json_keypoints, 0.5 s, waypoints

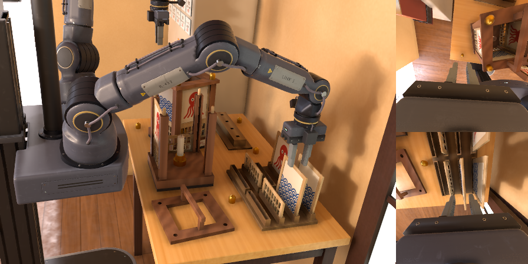R 620 -303 186, 0 0 -100, 100 -7 0, 32. L 382 383 364, 1 0 -100, 0 -100 0, 20. Base. Camera -10 -1144 756, 32 84 -44, 94 -32 6
{"right": {"points": [620.1, -302.5, 305.8, 593.8, -300.8, 185.9, 646.1, -304.4, 185.8]}, "left": {"points": [381.1, 383.1, 483.9, 381.8, 363.1, 363.8, 381.8, 403.5, 363.9]}, "base": [0.0, 0.0, 0.000]}

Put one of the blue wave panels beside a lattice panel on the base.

{"right": {"points": [619.0, -302.1, 267.6, 592.7, -300.4, 147.7, 645.0, -304.0, 147.6]}, "left": {"points": [381.0, 383.2, 483.9, 381.7, 363.2, 363.8, 381.7, 403.6, 363.9]}, "base": [0.2, 0.0, 0.000]}
